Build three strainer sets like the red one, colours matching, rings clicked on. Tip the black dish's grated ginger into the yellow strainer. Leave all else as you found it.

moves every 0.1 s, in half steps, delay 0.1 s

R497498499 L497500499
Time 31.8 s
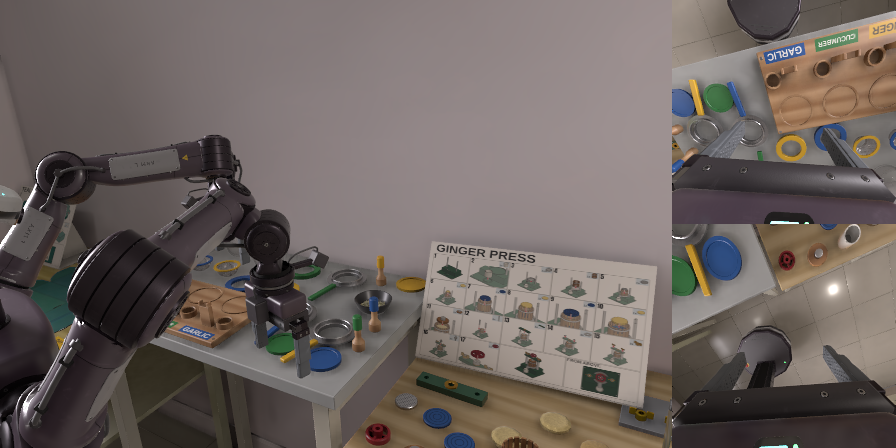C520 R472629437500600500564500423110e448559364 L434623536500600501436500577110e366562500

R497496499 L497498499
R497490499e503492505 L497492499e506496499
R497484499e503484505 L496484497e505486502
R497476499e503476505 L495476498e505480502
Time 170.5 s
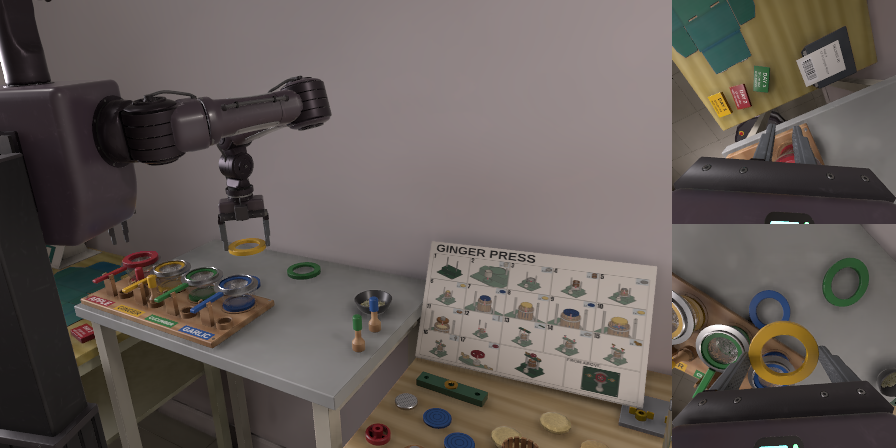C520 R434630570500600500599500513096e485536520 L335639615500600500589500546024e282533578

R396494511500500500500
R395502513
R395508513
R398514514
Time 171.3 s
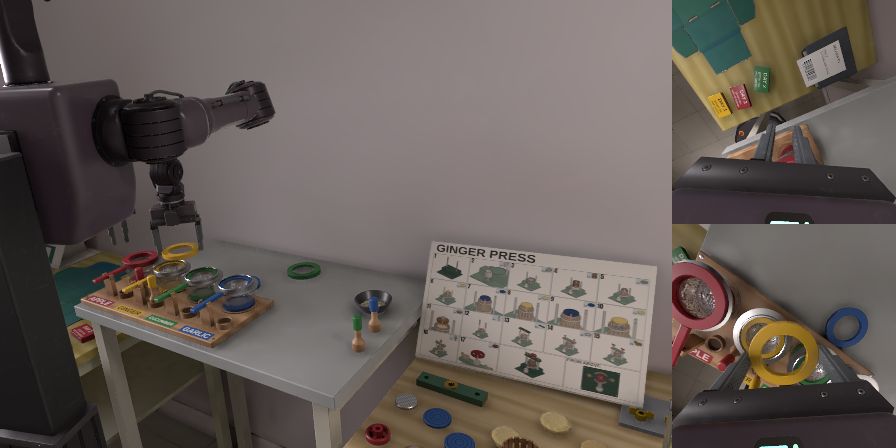C520 R388635577501600499599499513096e453538549 L335639615500600500589500546024e282532578

R466526503e461518515
R488516499 Le508500503
hold
hold
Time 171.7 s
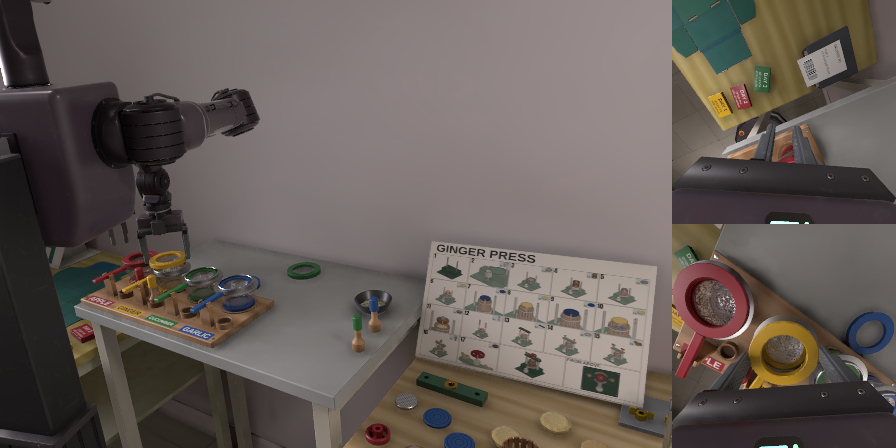C520 R381640578501600500599499513096e443542552 L335639615500600500589500546024e282533578

hold
hold
hold
R501506497
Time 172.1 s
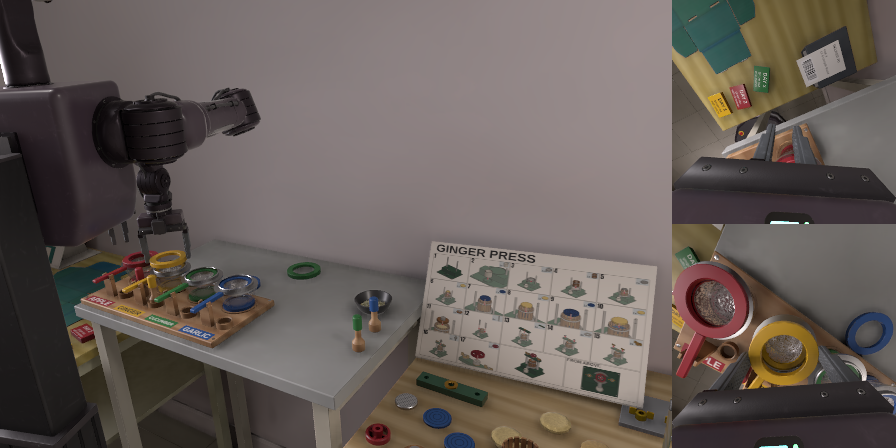C520 R381640578500600500599500513096e443542552 L335639615500600500589500546024e282532578

R504514498
R504516498
R503516496
R500514496
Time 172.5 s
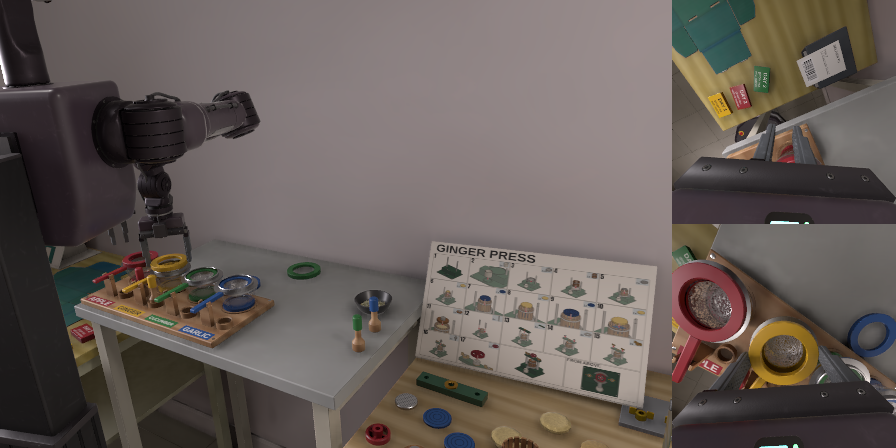C520 R381643578500600500599500513096e443543552 L335639615500600500589500546024e282532578

R501510497
R501508497
R503510496
R503516496
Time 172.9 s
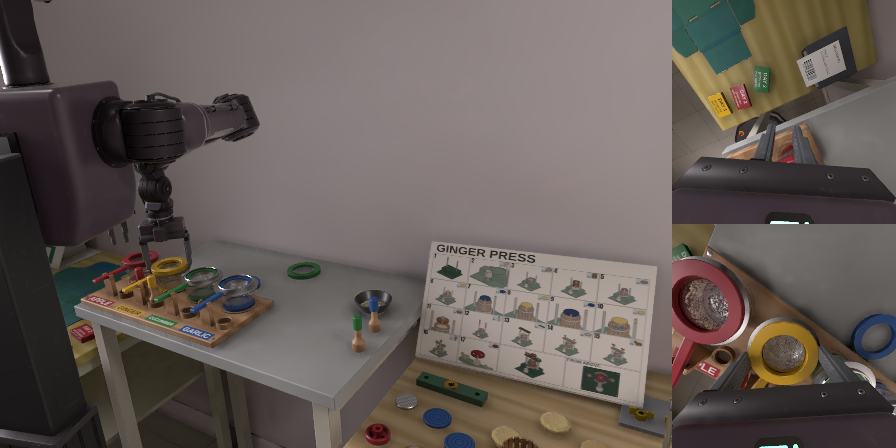C520 R381645578500600500599500513096e443545552 L335639615500600500589500546024e282532578

R503524496
R503530496
R503532496
R503528496
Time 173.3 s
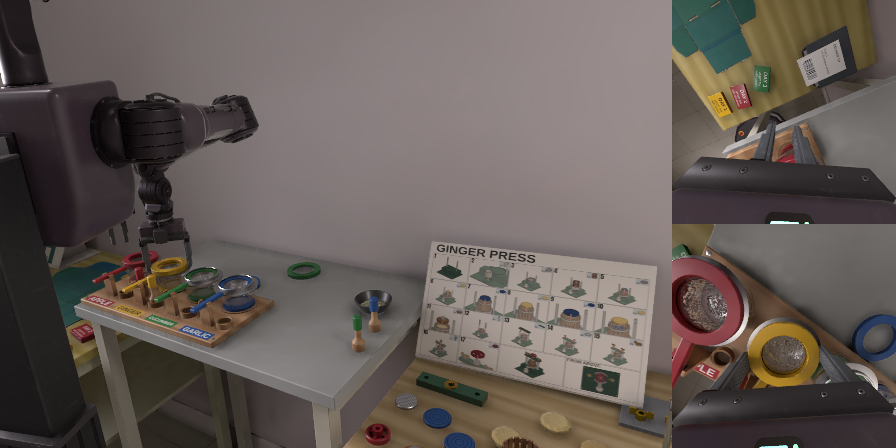C520 R381646578500600500599500513097e442546552 L335639614500600500589500546024e282532578

hold
hold
R505514496
R505504496
R503494496
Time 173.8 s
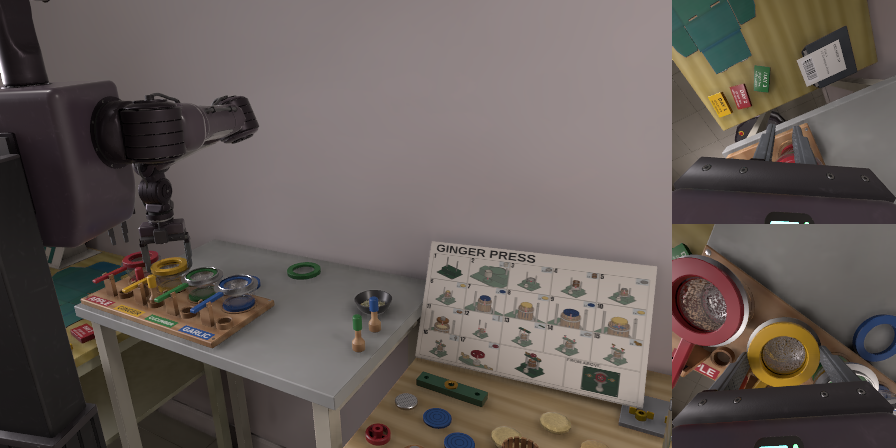C520 R381646578500600500599500513096e442546552 L335639615500600500589500546024e282532578

R503488496
R501486493
hold
hold
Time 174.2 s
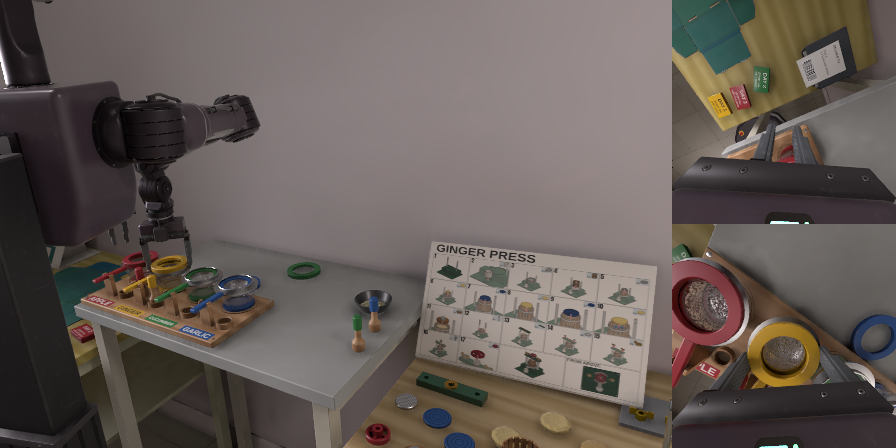C520 R381645578500600500599500513096e443545552 L335639615500600500589500546024e282532578

hold
R502500499
hold
R503500496
